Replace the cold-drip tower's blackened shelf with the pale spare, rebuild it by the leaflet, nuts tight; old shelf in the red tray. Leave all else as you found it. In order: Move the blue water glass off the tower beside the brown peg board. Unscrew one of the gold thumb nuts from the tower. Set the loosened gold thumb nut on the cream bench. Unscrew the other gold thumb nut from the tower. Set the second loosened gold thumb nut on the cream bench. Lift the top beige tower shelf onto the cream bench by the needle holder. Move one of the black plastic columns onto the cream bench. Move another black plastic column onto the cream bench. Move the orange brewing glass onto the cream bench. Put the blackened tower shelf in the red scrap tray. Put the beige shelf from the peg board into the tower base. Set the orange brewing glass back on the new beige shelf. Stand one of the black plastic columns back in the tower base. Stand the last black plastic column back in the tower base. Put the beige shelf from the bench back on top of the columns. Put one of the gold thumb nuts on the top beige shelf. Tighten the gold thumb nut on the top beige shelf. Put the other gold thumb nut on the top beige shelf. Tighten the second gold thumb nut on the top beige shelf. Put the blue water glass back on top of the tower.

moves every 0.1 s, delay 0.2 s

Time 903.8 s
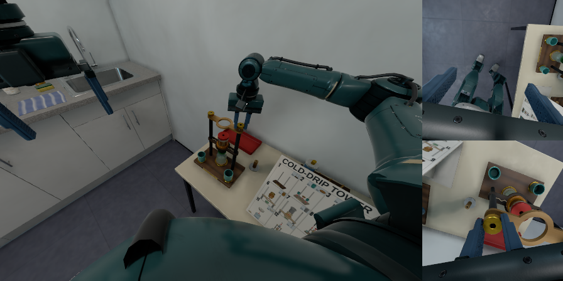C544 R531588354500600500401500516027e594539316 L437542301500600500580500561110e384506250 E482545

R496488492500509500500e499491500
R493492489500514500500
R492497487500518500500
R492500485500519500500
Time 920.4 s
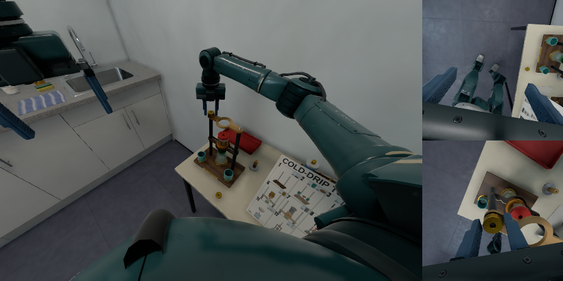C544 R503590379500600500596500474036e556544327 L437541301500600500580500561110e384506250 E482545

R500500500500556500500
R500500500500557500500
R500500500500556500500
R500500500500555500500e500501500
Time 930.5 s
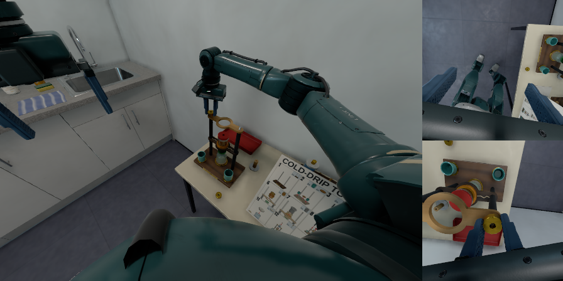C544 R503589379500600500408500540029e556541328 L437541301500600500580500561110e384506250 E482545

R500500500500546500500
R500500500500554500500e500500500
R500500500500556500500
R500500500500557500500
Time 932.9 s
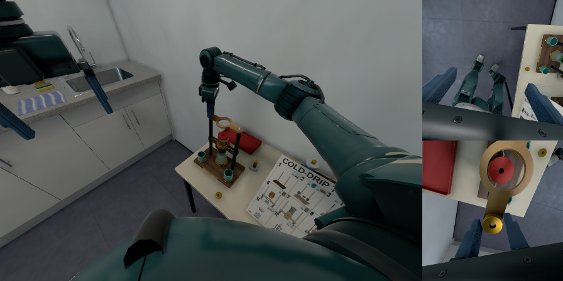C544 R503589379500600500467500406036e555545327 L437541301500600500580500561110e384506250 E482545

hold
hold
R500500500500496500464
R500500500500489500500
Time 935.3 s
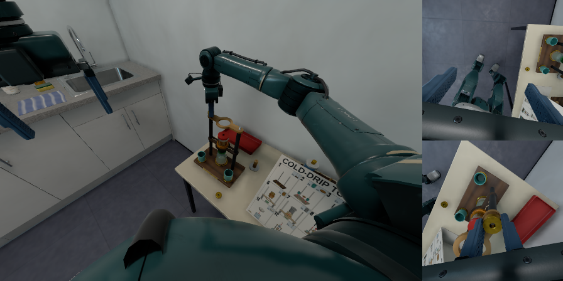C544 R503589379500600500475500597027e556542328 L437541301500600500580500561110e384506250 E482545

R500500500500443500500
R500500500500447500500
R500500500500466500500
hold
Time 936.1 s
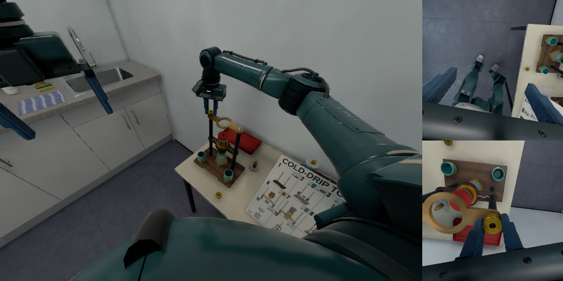C544 R503589379500600500408500538027e556541328 L437542301500600500580500561110e384506250 E482545

R500500500500529500500
R500500500500546500500e499498501
R500500500500555500500
R500499500500557500500
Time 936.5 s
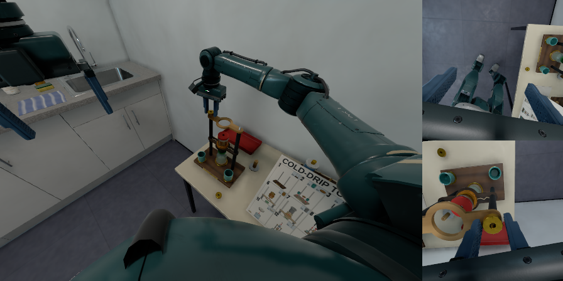C544 R503589379500600500429500571036e556541328 L437541301500600500580500561110e384506250 E482545

R500500500499556500500
R500500500500557500500
R500500500500557500500e500501500
R500500500500556500500
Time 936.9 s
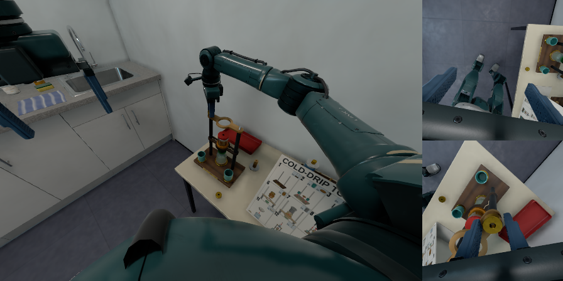C544 R503589380500600500506500600036e556542328 L437541301500600500580500561110e384506250 E482545

R500501500500557500500
R500501500500556500500e499499501
R500500500500556500500
R500499500500557500500
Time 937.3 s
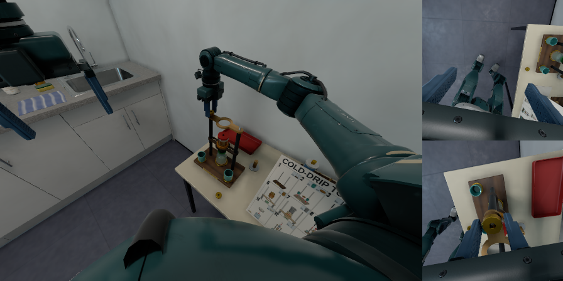C544 R503589379500600500578500562036e556542328 L437541301500600500580500561110e384506250 E482545

R500500499499557500500
R500500500500557500500
R500500500500556500500e500501500
R500500500500556500500
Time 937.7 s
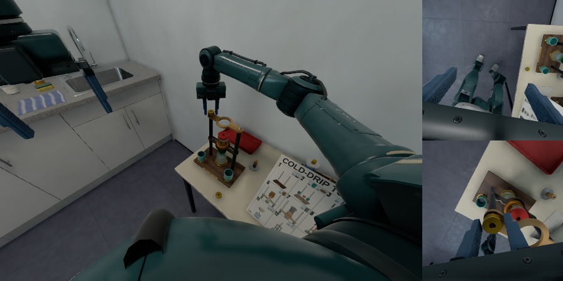C544 R503589379500600500599500483036e556543328 L437541301500600500580500561110e384506250 E482545

R500500500500556500500
R500500500500556500500e499500501
R500500500500556500500
R500500500500556500500
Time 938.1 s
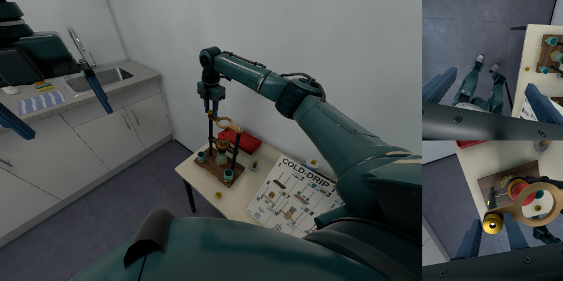C544 R503589379500600500553500415036e555544327 L437541301500600500580500561110e384506250 E482545

R500500500500557500500
R500500500500553500500e500502500
R500500500500533500500
R500500500500512500500
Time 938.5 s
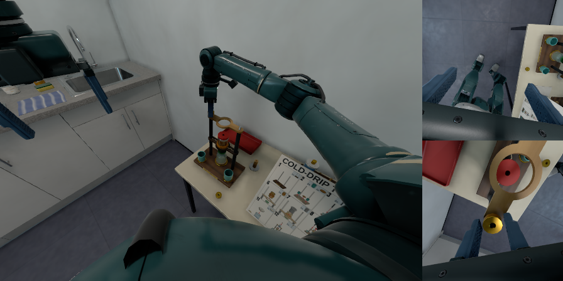C544 R503589379500600500475500403036e555545327 L437541301500600500580500561110e384506250 E482545

hold
hold
R500500500500496500464
R500500500500489500500
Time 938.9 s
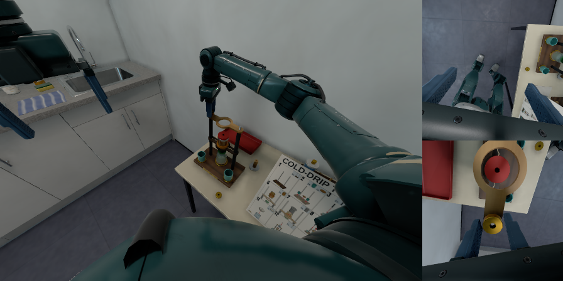C544 R503589379500600500465500406036e555545327 L437541301500600500580500561110e384506250 E482545

R500500500500471500500
R500500500500453500500
R500500500500445500500e501495500
R500500500500443500500
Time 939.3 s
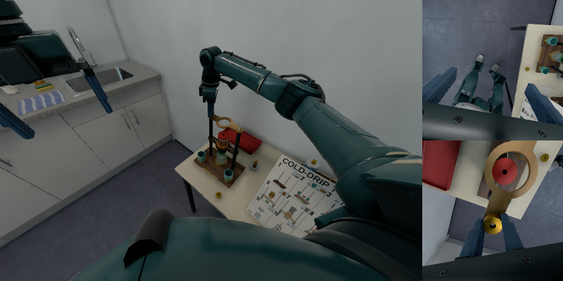C544 R503589379500600500504500400027e555545327 L437541301500600500580500561110e384506250 E482545

R500500500500443500500
R500500500500443500500
R500500500500444501500
R500500500500443501500e501496501
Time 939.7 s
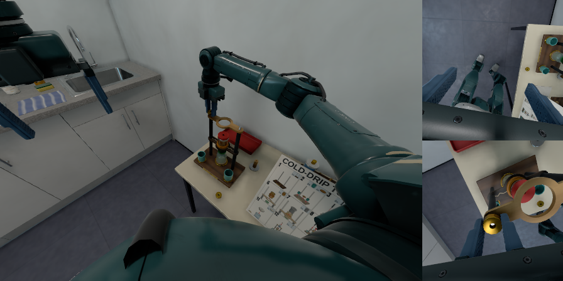C544 R503589379500600500577500436027e555544327 L437541301500600500580500561110e384506250 E482545

R500500500500443500500
R500500500500443500500
R500500500500443500500
R500500500500444500500
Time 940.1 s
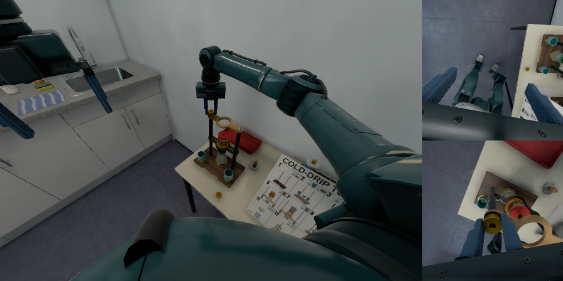C544 R503589379500600500599500515027e556542328 L437541301500600500580500561110e385506250 E482545

R500500500500444500500e501497500
R500500500500444500500
R500500500500443500500
R500500500500444500500
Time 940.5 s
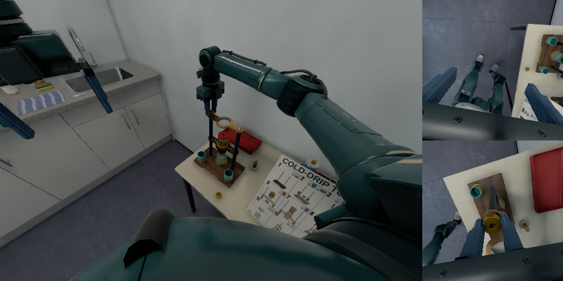C544 R503589379500600500555499584027e556542328 L437541301500600500580500561110e384506250 E482545

R500500500500443500500e502496500
R500500500499444500500
R500500500499444500500
R500500500500443500500
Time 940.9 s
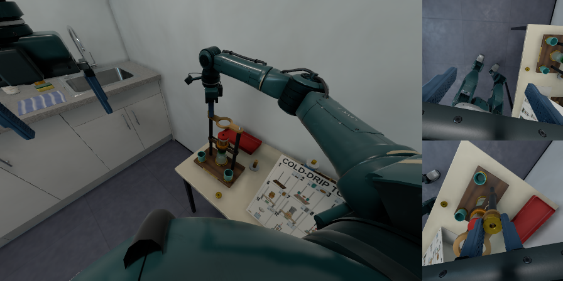C544 R503589379500600500475500597027e556541328 L437541301500600500580500561110e384506251 E482545

R500500500500443500500
R500500500499447500500e499498500
R500500500500467500500
R500500500500488500500
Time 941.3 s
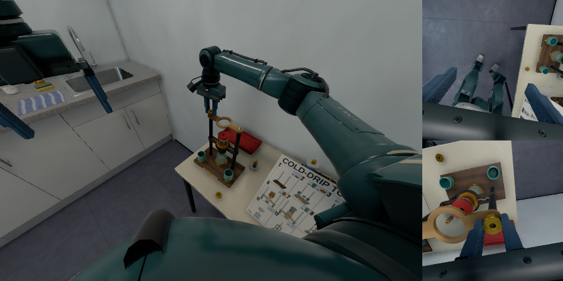C544 R503589379500600500412500548027e556541328 L437541301500600500580500561110e384506251 E482545

hold
hold
R500500500500504500510
R500500500500511500509
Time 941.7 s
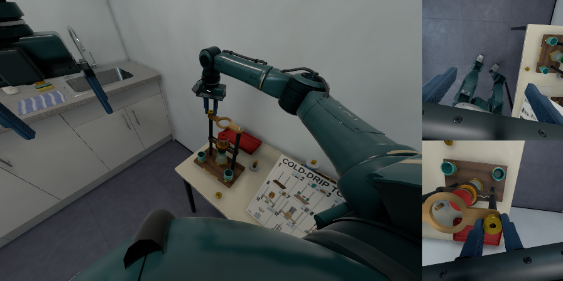C544 R503589379500600500408500538027e556541328 L437542301500600500580500561110e384506250 E482545

R500500500500527500500
R500500500500542500500e500500500
R500500500500550500500
R500499500500552500500
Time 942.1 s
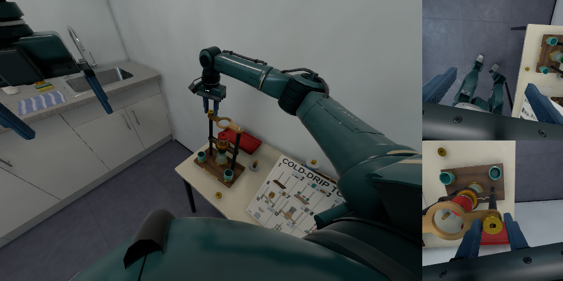C544 R503589379500600500428500569036e556541328 L437541301500600500580500561110e384506250 E482545

R500500500500552500500e500498500
R500500500500552500500
R500500501500552500500
R500501500500552500500
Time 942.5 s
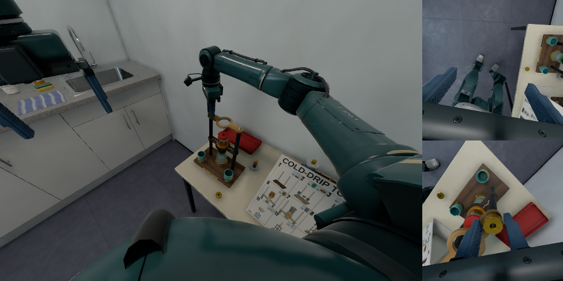C544 R503589379500600501497499600036e556541328 L437541301500600500580500561110e384506250 E482545

R500500500500552500500
R500499499500552500500
R500500500500551500500e500498500
R500501500500552500500
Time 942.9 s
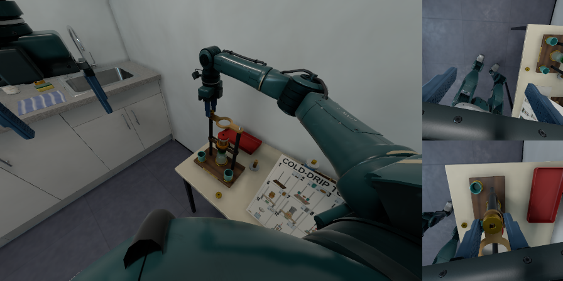C544 R503589379500600500567499574036e556542328 L437541301500600500580500561110e384506250 E482545

R500500500500553500500
R500500500500552500500
R500500500500552500500
R500500500500552500500
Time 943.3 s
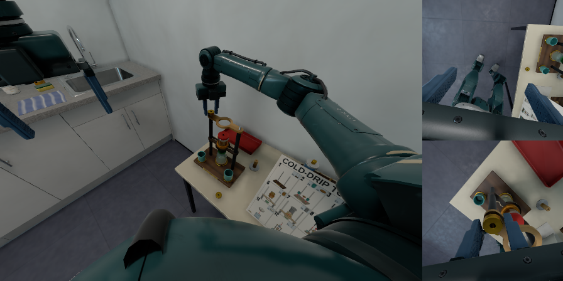C544 R503589379501600500600499506036e556543328 L437541301500600500580500561110e384506250 E482545

R500500500500552500500e500500500
R500500500500552500500
R500500500500552500500
R500500500500548500500
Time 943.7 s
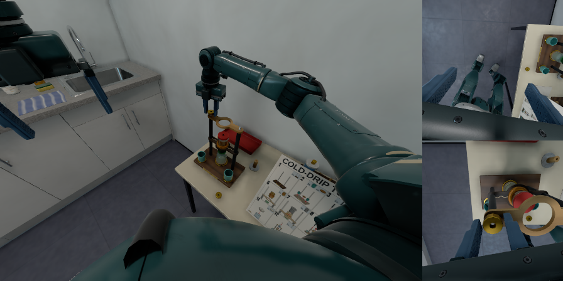C544 R503589379500600500576500435036e555544328 L437541301500600500580500561110e384506250 E482545

R500500500500530500500e501498500
R500500500500511500500
hold
hold
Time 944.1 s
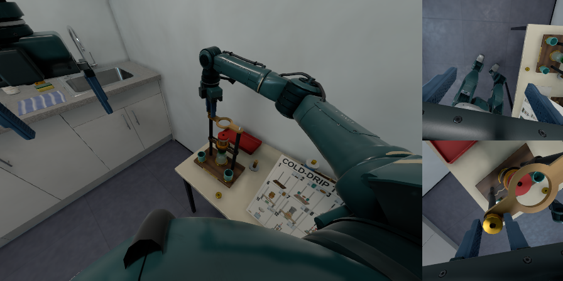C544 R503589379500600500538500408036e555544328 L437542301500600500580500561110e384506250 E482545

R500500500500495500464
R500500500500489500500
R500500500500473500500
R500500500500457500500
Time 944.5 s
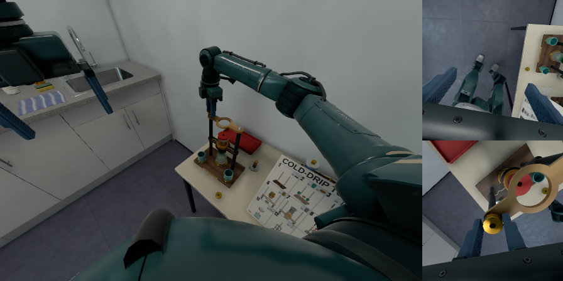C544 R503589379500600500545499411028e555544328 L437542301500600500580500561110e384506250 E482545

R500500500500449500500
R500500500500448501500
R500500500500448501500
R500500500500448500500e501496500
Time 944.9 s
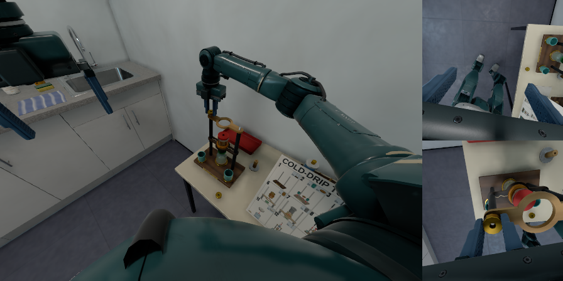C544 R503589379500600500591500459027e556544327 L437542301500600500580500561110e384506250 E482545

R500500500500449500500
R500500500500448501500
R500500500500448500500
R500500500500448500500
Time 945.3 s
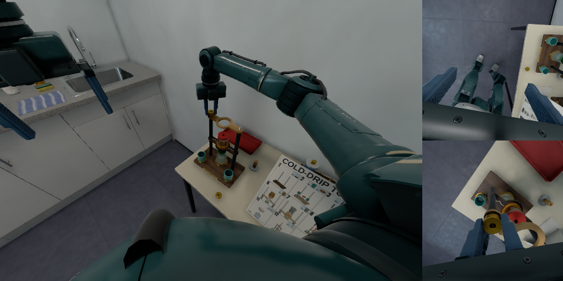C544 R503589379500600500594500534027e556543328 L437542301500600500580500561110e384506250 E482545

R500500500500448501500e501497501
R500500500500448500500
R500500500500448500500
R500500500500448500500
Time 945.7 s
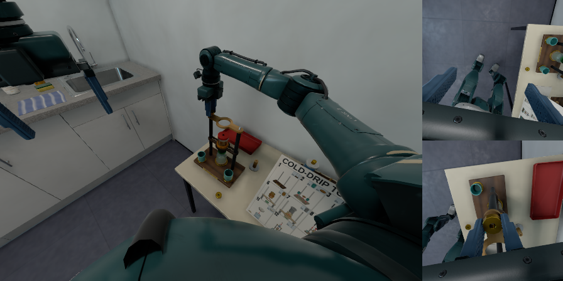C544 R503589379500600500543500590027e556542328 L437541301500600500580500561110e384506251 E482545

R500500500500448500500e499497501
R500500500500449500500
R500500500500449500500
R500500500500447500500
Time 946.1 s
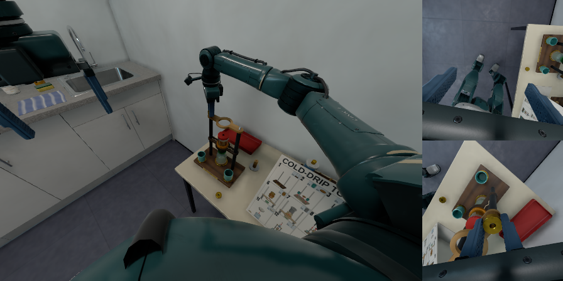C544 R503589379500600500468500595027e556541328 L437541301500600500580500561110e384506250 E482545

R500500500500448500500
R500499500500451500500e501496500
R500498500500470500500
R500496500500489500500
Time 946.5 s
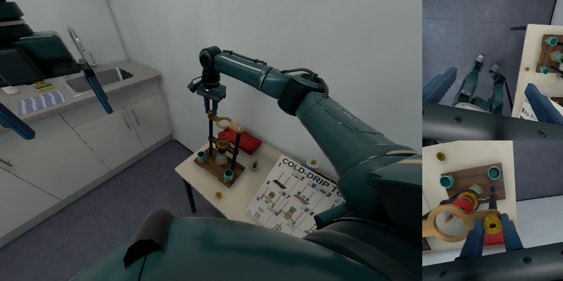C544 R503589379500600500412500547027e556541328 L437541301500600500580500561110e384506250 E482545

hold
hold
hold
R500494501
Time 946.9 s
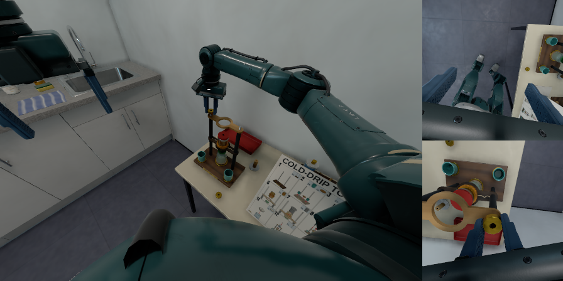C544 R503588379500600500408500538027e556540328 L437541301500600500580500561110e384506250 E482545

R499487500
R497485496500505500500
R495488492500510500500
R492493489500515500500
R490498486500518500500
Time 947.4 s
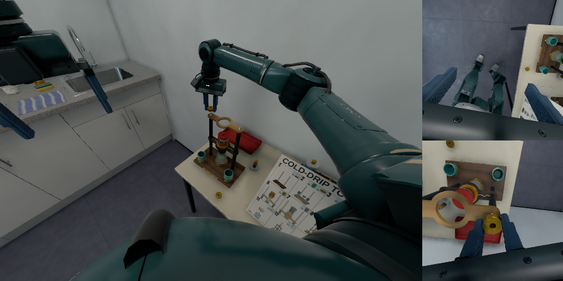C544 R502583378500600500410500543027e556538328 L437541301500600500580500561110e384506250 E482545

R489500484500519500500
R489501483500520500500
R488502482499520500500
R488505481499519500500e500502500
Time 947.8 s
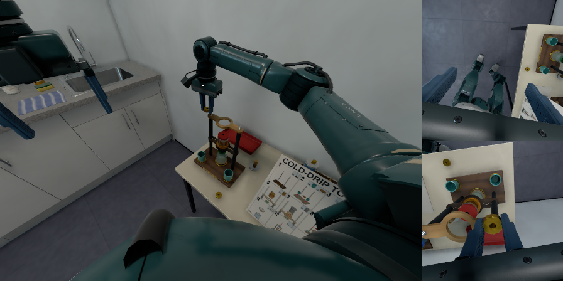C544 R498582372500600501424500565027e556539328 L437541301500600500580500561110e384506250 E482545

R489510482500519500500e501503500
R491513485500520500500
R494513490500520500500
R497511494500520501500
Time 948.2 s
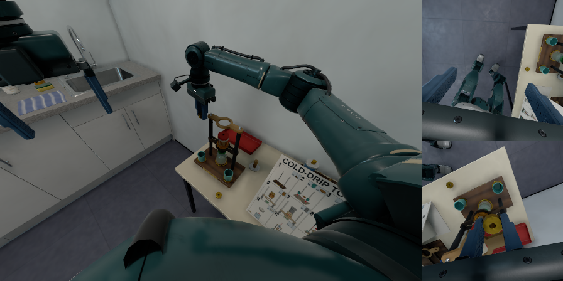C544 R493585365500600500446500584027e556541328 L437541301500600500580500561110e384506251 E482545

R498509496500520501500
R499507497500519500500
R499508497500519500500
R500510497500520500500
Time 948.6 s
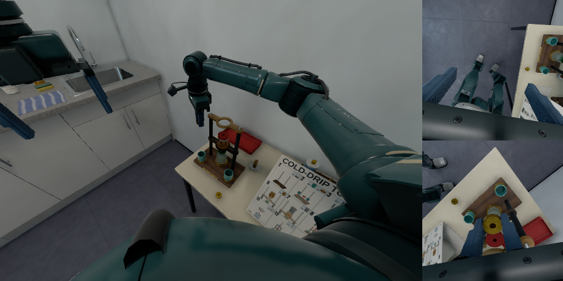C544 R492590362500600500473500596027e557543327 L437541301500600500580500561110e384506250 E482545

R500513497500520500500
R499516497499520500500e501507499
R499517496499519500500e502505499
R499517496500519500500
